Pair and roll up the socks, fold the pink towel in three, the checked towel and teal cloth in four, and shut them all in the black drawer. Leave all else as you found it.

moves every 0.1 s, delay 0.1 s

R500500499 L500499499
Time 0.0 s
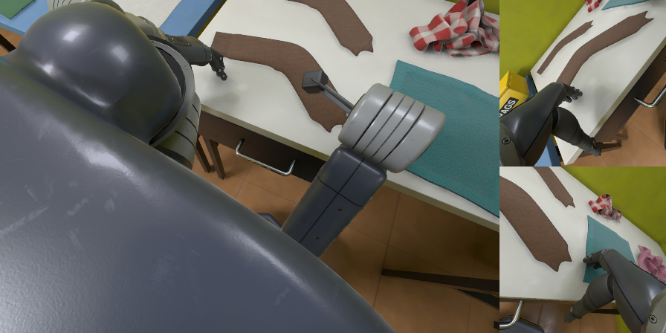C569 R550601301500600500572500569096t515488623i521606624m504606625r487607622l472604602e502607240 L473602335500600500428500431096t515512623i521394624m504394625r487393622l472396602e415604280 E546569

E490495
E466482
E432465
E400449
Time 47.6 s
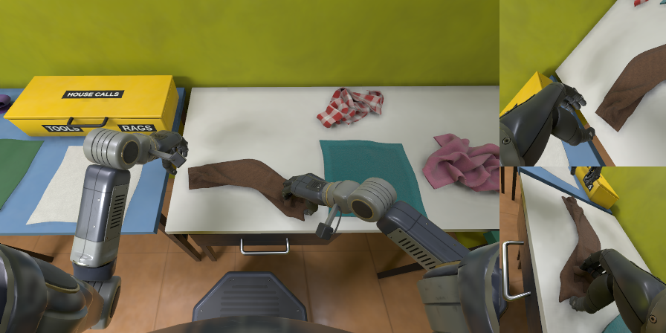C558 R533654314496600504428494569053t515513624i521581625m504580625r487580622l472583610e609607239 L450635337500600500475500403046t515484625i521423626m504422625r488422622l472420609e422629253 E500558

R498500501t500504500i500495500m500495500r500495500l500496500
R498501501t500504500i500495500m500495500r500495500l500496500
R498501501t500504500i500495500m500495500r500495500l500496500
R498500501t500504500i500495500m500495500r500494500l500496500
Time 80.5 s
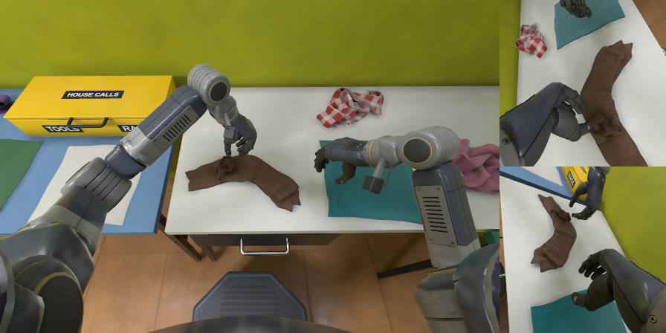C558 R552631325500600500429500571040t515519625i521575625m504574625r487575622l472577609e595620247 L487636346473596492409471470022t515472624i521435625m504434625r487435621l472432609e421604298 E500558

L476500491503499489500
L474500490504499488500
L471501489504500488500
L470501489503500489500
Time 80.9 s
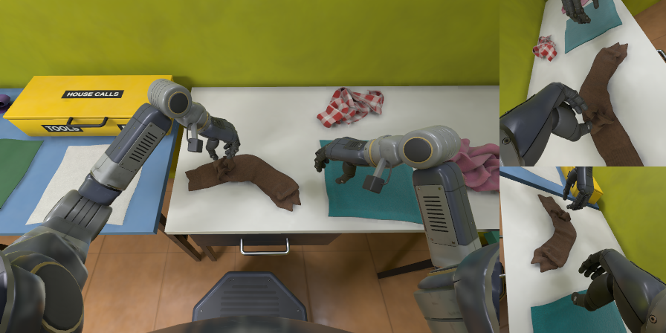C558 R552631325500600500429500571040t515519625i521575625m504574625r487575622l472577609e595619247 L477636342490600497406490468022t515472624i521435625m504434625r487435621l472432609e413613283 E500558

L472502489503500491500
L477502491503500493500
L483501493502500495500
L489500496501500497500
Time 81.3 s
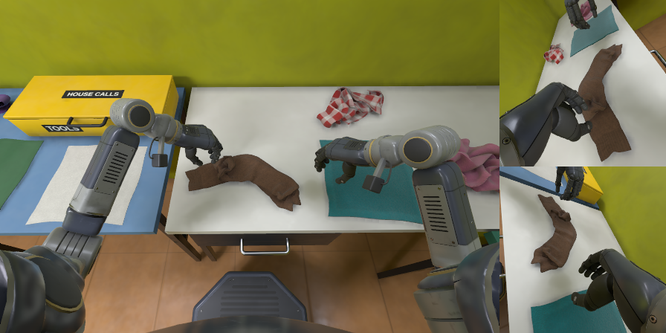C558 R552631325500600500429500571040t515519625i521575625m504574625r487575622l472577609e595619247 L468637339502600502405502467022t515472624i521435625m504434625r487435621l472432609e411619272 E500558

L496500498
hold
hold
hold
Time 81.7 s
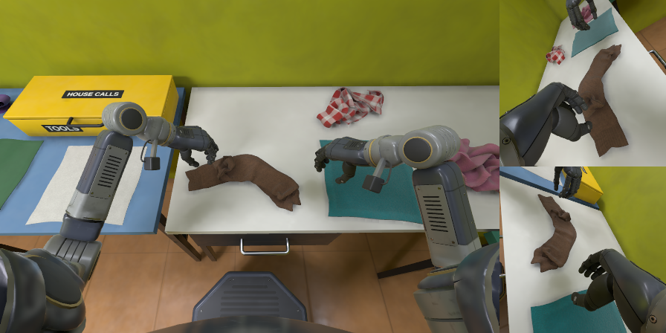C558 R552631325500600500429500571040t515519625i521575625m504574625r487575622l472577609e595619247 L466637339503600502405504468022t515472624i521435625m504434625r487435621l472432609e411620269 E500558

L498502498t500504500i500496500m500497500r500496500l500496500
L496505497
L494509496m500497500
L493512495e500502491
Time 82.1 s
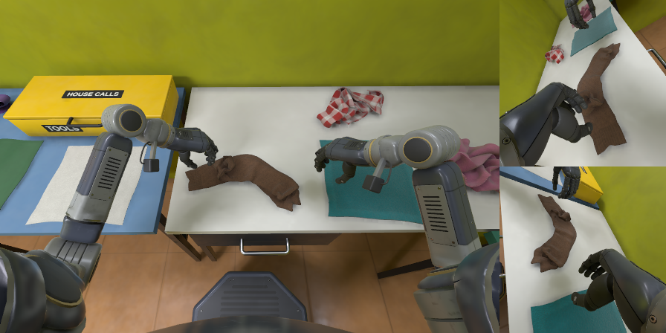C558 R552631325500600500429500571040t515519625i521575625m504574625r487575622l472577609e595619247 L465639338503600502405504468029t515475624i521431625m504431625r487431621l472428609e412621267 E500558

L493513496
L494513496500501500500
L495514497
L495514497
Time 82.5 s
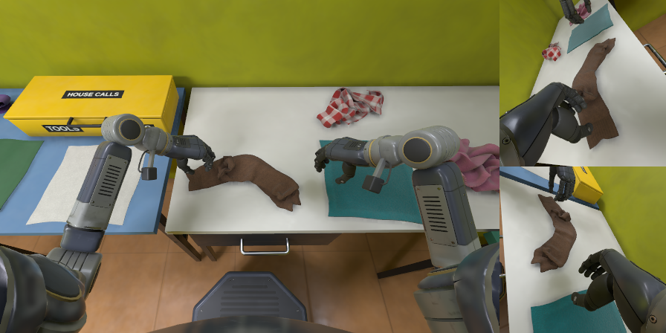C558 R552631325500600500429500571040t515519625i521575625m504574625r487575622l472577609e595619247 L462646337503600502405504468030t515475624i521431625m504431625r487431621l472428609e412623263 E500558

L496514497
L497514498
L499513499
L500511499500501500500
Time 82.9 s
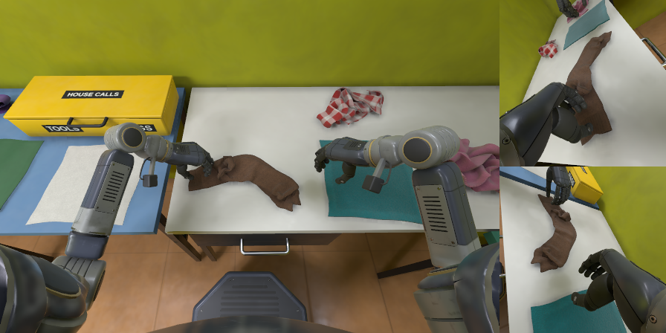C558 R552631325500600500429500571040t515519625i521575625m504574625r487575622l472577609e595619247 L461651336503600502405504468030t515475624i521431625m504431625r487431621l472428609e414624260 E500558

L500508499
L500504499500500500500
L500503499
hold
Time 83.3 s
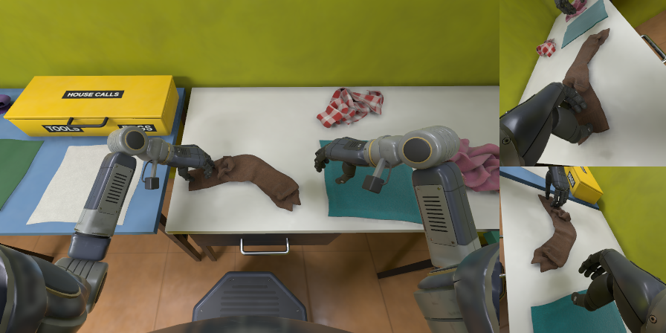C558 R552631325500600500429500571040t515519625i521575625m504574625r487575622l472577609e595620248 L461654336503600502405503469029t515475624i521431625m504430625r487431621l472428609e415625260 E500558

hold
Lt500496500i500504500m500505500r500505500l500505500
hold
Lt500496500i500504500m500505500r500505500l501506500
Lt501496500i500504500m500505500r500505500l501506500
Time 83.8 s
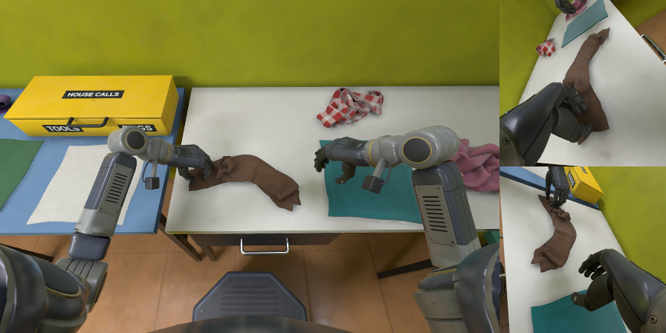C558 R552631325500600500429500571040t515519625i521575625m504574625r487575622l472577609e595620248 L460654336503600502405503469023t514473624i521434625m504435625r487435621l472433609e415625260 E500558

Li500504500m500505500r500505500l500506500
Lt501497500i500505500m500505500r500505500l500506500
Lt500497500i500505500m500505500r500505500l500506500
Lt500497500i500505500m500505500r500505500l500506500
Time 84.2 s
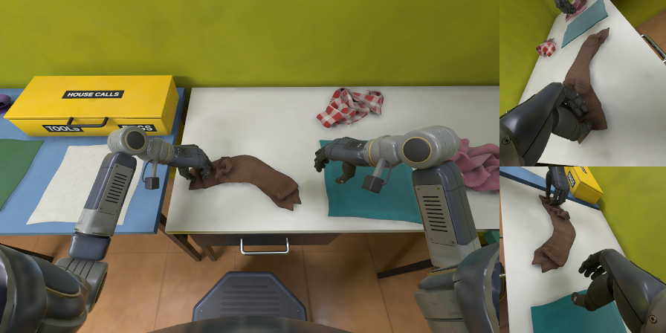C558 R552631325500600500429500571040t515519625i521575625m504574625r487575622l472577609e595619248 L460654336503600502405503469014t515469624i521440625m504441625r487442622l472441610e415625260 E500558

Lt500496500i500505500m500505500r500505500l500506500
Li500505500m500505500r500505500l500506500
Lt501496500i500505500m500505500r500505500l500506500
Lt501496500i500505500m500505500r500505500
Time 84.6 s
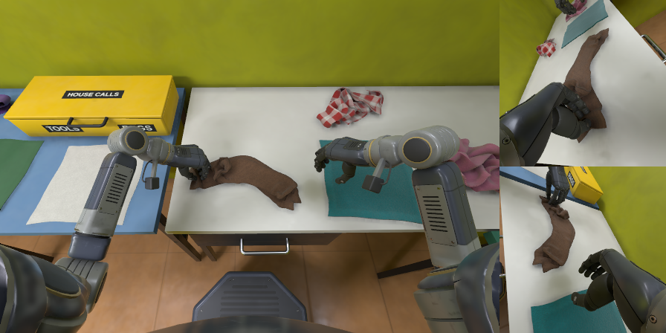C558 R552631325500600500429500571040t515519625i521575625m504574625r487575622l472577609e595619248 L461654336503600502405504469005t514466624i521445626m504447626r487448622l472449610e415625260 E500558

Lt501495500i500506499m500506499r500505500
Lt500495500i500506499m500505500
Lt500494500i500505499
L499503499t502483494i499509496m500505497
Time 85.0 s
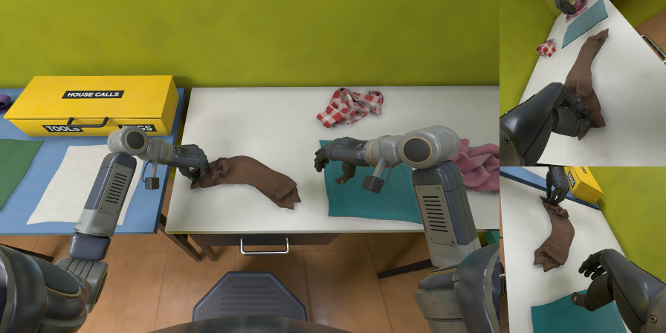C558 R552631325500600500429500571040t515519625i521575625m504574625r487575622l472577609e595619248 L461654336503600502405504469000t515464625i521449626m504451626r487453622l472451610e415625260 E500558

Lt504467485i498519492m501510495
Lt506456475i497526487m502514492
hold
hold
